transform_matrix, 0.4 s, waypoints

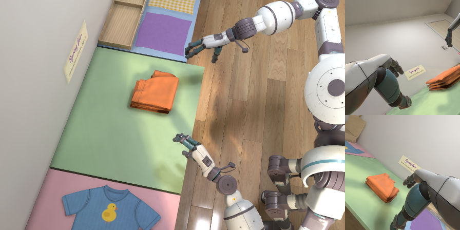R 667 -357 942, 35 11 -93, 89 28 37, 119, tips 22 -14 152, 30 130 154, 6 130 155. L 671 101 882, 79 -42 -44, -39 20 -90, 81, tips 21 -8 153, 30 -108 155, 5 -109 155. Base. Camera 654 874 2389, 5 -52 -85, -98 -19 6
right matrix: -0.296 0.888 0.351 0.667 0.955 0.275 0.110 -0.357 0.002 0.368 -0.930 0.942; gripper: 0.119; thumb: 0.022 -0.014 0.152; index: 0.030 0.130 0.154; middle: 0.006 0.130 0.155
left matrix: -0.464 -0.394 0.793 0.671 -0.886 0.199 -0.419 0.101 0.007 -0.897 -0.442 0.882; gripper: 0.081; thumb: 0.021 -0.008 0.153; index: 0.030 -0.108 0.155; middle: 0.005 -0.109 0.155
base: 0.000 0.000 0.000

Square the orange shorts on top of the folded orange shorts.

right matrix: -0.304 0.884 0.355 0.662 0.953 0.283 0.111 -0.362 -0.002 0.372 -0.928 0.942; thumb: 0.021 -0.013 0.152; index: 0.030 0.129 0.153
left matrix: -0.464 -0.394 0.793 0.671 -0.886 0.199 -0.419 0.102 0.007 -0.897 -0.442 0.883; gripper: 0.109; thumb: 0.021 0.008 0.153; index: 0.030 -0.124 0.155; middle: 0.005 -0.124 0.155
